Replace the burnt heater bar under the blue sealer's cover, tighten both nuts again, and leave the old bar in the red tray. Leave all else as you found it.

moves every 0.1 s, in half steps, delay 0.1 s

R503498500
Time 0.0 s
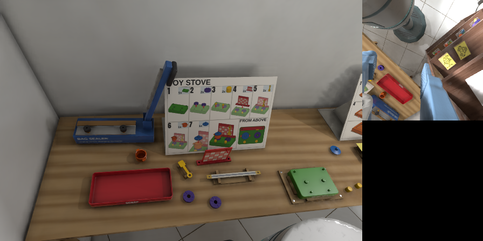C551 R510622241500600500425501434090e574489248

R507498501
R514498502
R526496504
R539496504500500500460
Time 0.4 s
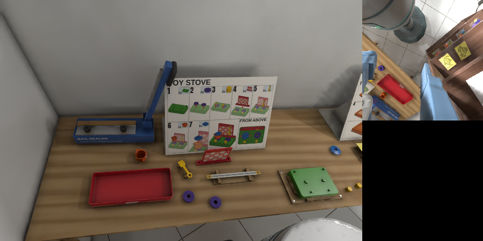C551 R512622241501600500425501434090e576488249

R542494515502500504460
R533488529505498510460
R514478549508496515483
R488468569514496520500
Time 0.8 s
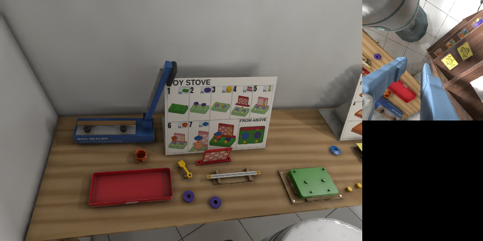C551 R518620247494600503426498433034e587486250

R466460586519494527500
R452454598523494532500
R446452603524492533500
R443452605526492531500
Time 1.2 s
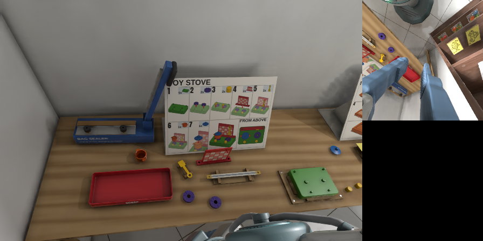C551 R509612267473595516430492429034e596486251

R442452605526494528500
R443452605526494528500
R445454609526494525500
R446458609526494519500
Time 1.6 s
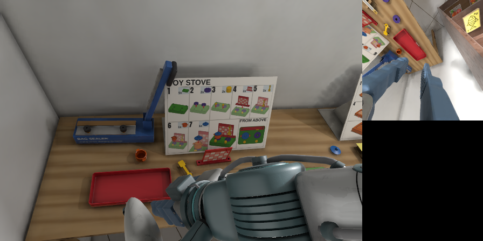C551 R497603289455584529435492424034e595486252

R447464610525494513500
R448470608524494508500
R449476611520496501500
R450482614517496494500
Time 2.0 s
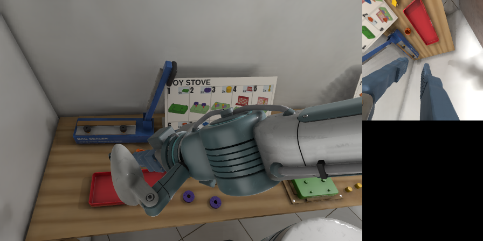C551 R486598311449577539439500420034e585487257

R451490611512498493500
R453498608505498492500
R458502601498498492500
R463506589493498490500
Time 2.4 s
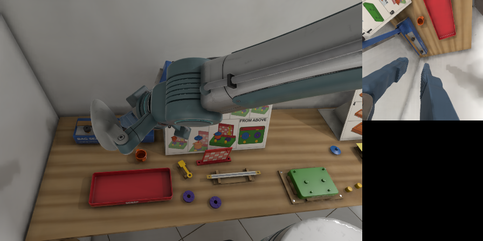C551 R476599333453579540441506419034e571491267

R467508578491498489500
R467512581486498484500
R463516592478498478500
R462518595473498469500
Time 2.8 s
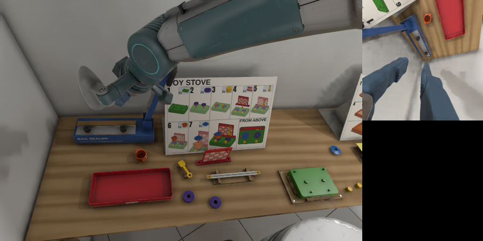C551 R468601351463588530443504418034e558498281

R468516588470496464500
R476512579473496465500
R482506566475498468500
R487504554479498471500
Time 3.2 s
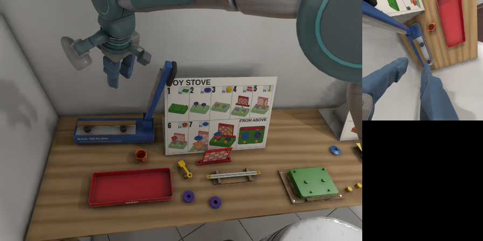C551 R462605368487599509446501416034e540519300

R491504541483498478500
R494504528489500483500
R499500513495500492500
R501496502
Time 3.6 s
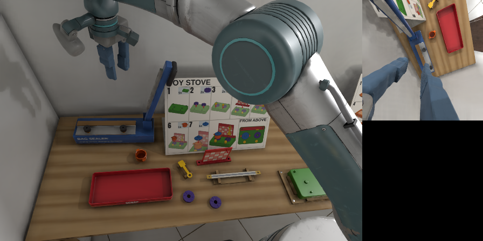C551 R460606375500600500446500416034e531538311

hold
hold
hold
hold
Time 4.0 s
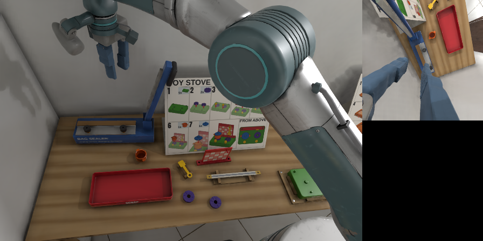C551 R460605375500600500446500416034e531538311

hold
R505496497
hold
R505496497
hold
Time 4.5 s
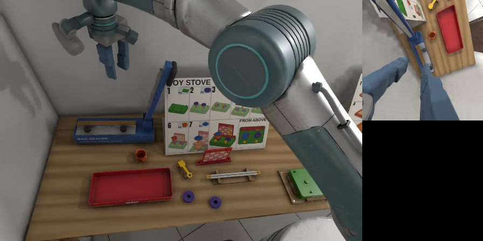C551 R460605375500600500446500416034e531537311

hold
E504499
E524493
E555484
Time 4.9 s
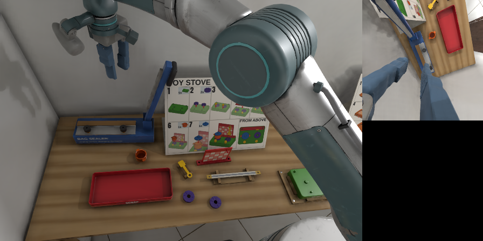C551 R460605375500600500446500416034e531537310

E588475
E610469
E614468
E597473
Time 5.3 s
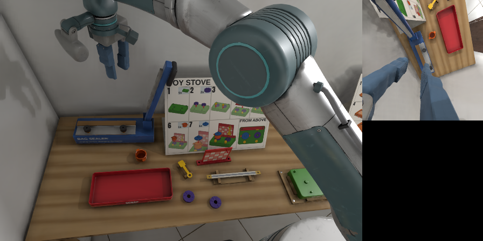C551 R460605375500600500446500416034e531537310

E564482
hold
hold
hold
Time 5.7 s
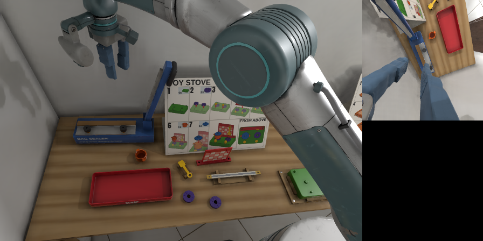C551 R460605375500600500446500416034e531537310

hold
hold
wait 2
B504507500
B510520500
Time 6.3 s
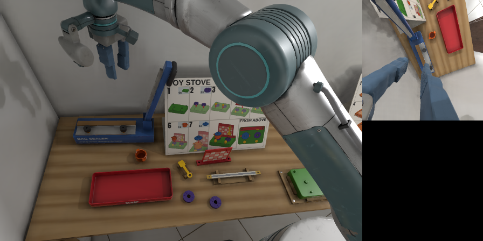C551 R460605375499600500446500416034e530537310

B517534500
B522544500
B525549501
B524548501
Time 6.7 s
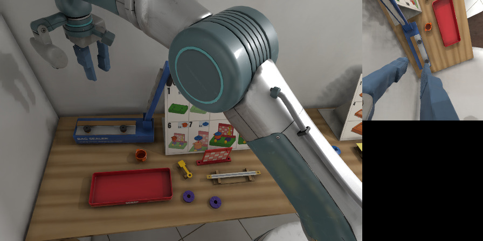C551 R441606370500600500446500416034e512538306

B520541500
B514529500
B507514500
hold
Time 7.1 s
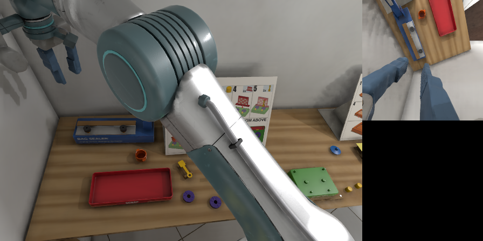C551 R427605366500600500446500416034e498537302

hold
hold
hold
hold
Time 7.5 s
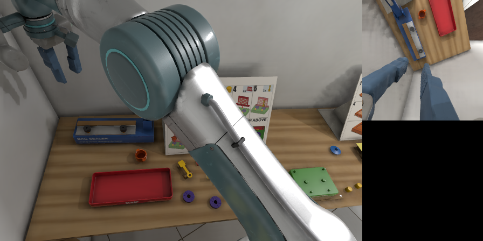C551 R428605366500600500446500416034e498537302

hold
hold
R503500498
R503506498e494522506
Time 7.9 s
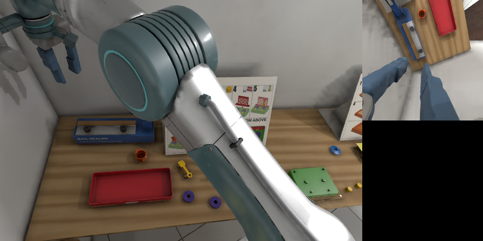C551 R428605366500600500446500416034e498537302

R503518498e494534506
R503530498e496546505
R503538498e496552505
R503546498e496556505
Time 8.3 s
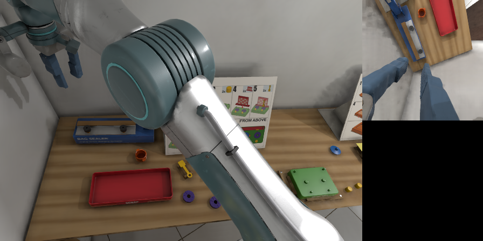C551 R428612366500600500446500416034e498543302

R503554498e494558506
R503552498e494558506
R503544498e496556505
R503540498e496556505
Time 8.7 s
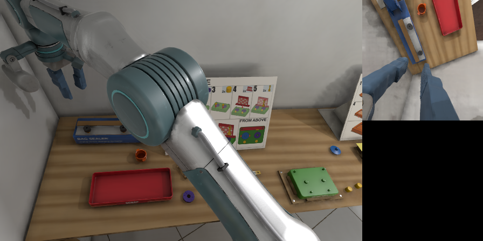C551 R428623366500600500446500416034e498553302

R503540498e496556505
R503542498e494556506
R503540498e496556505
R503544498e496558505
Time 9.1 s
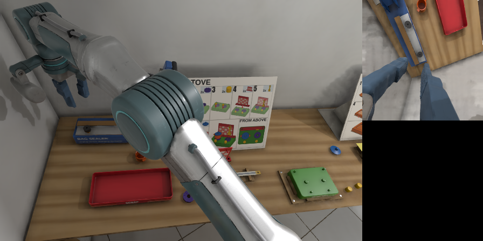C551 R428632366500600500446500416034e498562302

R502544499e496558505
R502540499e494556506
R503536498e496552505
R503540498e496554505
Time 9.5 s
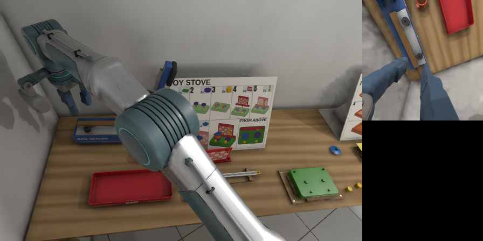C551 R428641366500600500446500416034e498571302

R503540498e496554505
R503540498e496554505
R503540498e496554505
R502542499e496556505
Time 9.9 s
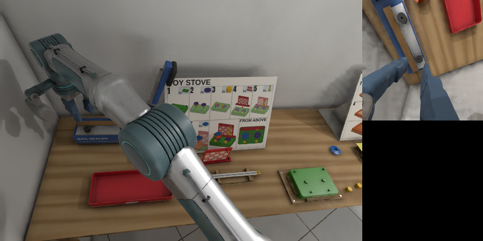C551 R428650366500600500446500416034e498581302

R502540499e496554505
R503532498e496552505
R503520498e496546505
R503508498e496530505
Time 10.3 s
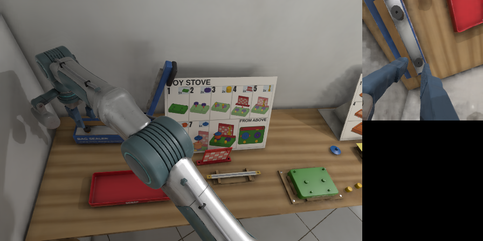C551 R428658366500600500446500416034e498589302

hold
hold
hold
hold
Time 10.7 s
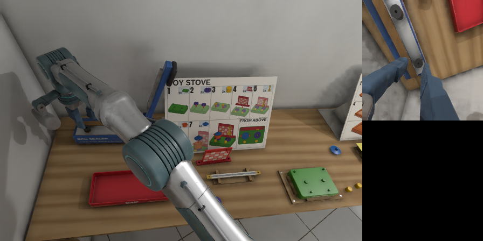C551 R428658366500600500446500416034e498590302

R502504499500504500500
R499510498500508500500
R496518498500512500500
R496526498500516500500
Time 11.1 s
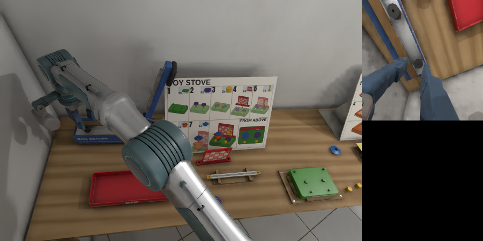C551 R427660366500600500442500418034e498591302

R499532498500514500500
R502532499500510500500
R502526499
R503520500
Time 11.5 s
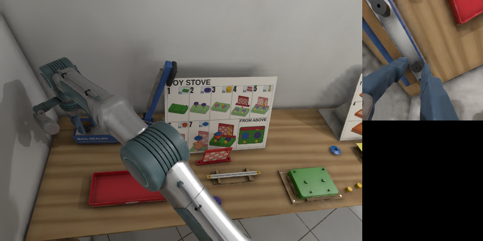C551 R427667366500600500436500423034e497593303

R503512500
R506506501500500500482
hold
hold
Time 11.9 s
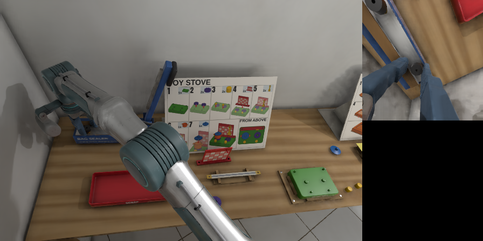C551 R427669367500600500436500423028e497593303

R502500499
R502500499501496502500
R505500496501476502500
R507500496500450500500
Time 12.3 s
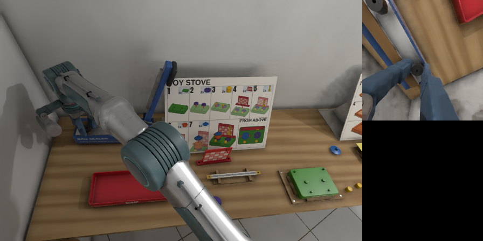C551 R427669367499600500441500419024e497592303

R509500496502422499500
R512500498502402499500
R515500499502394499500
R514500500502394500500
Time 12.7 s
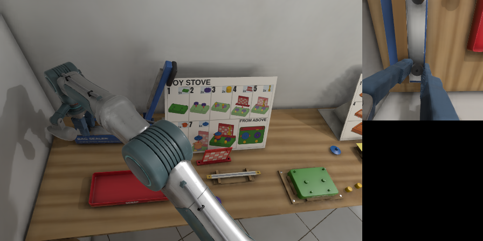C551 R429669366500600500502500400024e498590302

R514500502502394500500
R511500505502392500500
R510500507502392501500
R509500508503394499500
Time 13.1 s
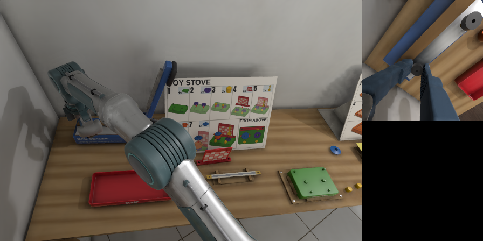C551 R431669367500600499572499430024e500589303

R507500510503394500500
R507500510503396501500
R504500509503410501500
R502500508502432502510
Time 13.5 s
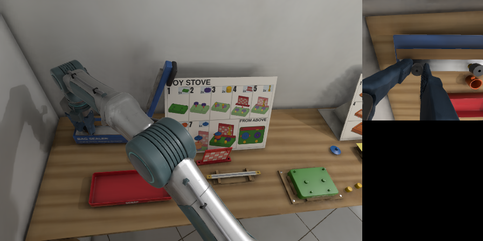C551 R432669369501600499600499495024e500590304

R502500504502462502507
hold
hold
R502494498500504500500
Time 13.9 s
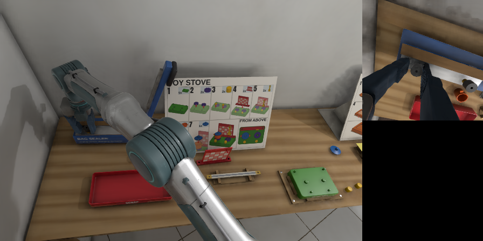C551 R432669370500600500599500512031e500590304

R505494495500526500500
R507494491500556500500
R505494488500586500500
R499494486500606500500
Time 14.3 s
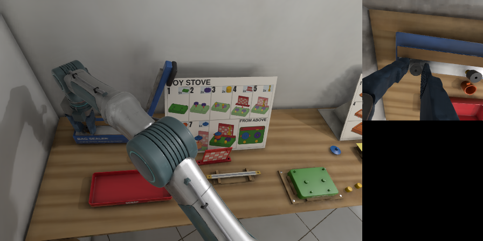C551 R433669368500600500597500476031e500588303

R494498485500614500500
R491496486500616500500
R490498490498618501500
R490498494499618502500
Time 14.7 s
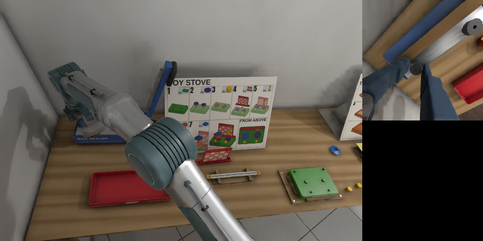C551 R431668366500600500546500411031e500588302

R488498496498616499500
R486496498498616499500
R488500501500616500500
R490502504500612500500
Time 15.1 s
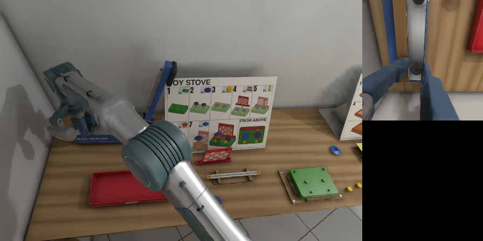C551 R428669366500600500464500407031e497591302

R493500505500596500500
R497500507498574501485
R501500504500542503500
hold
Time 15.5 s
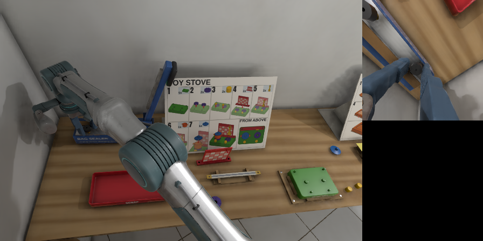C551 R426669367500600500421500439027e496594303

R504498498500502500500
R504498495500496500500
R505498494500472500500
R508498493500444500500
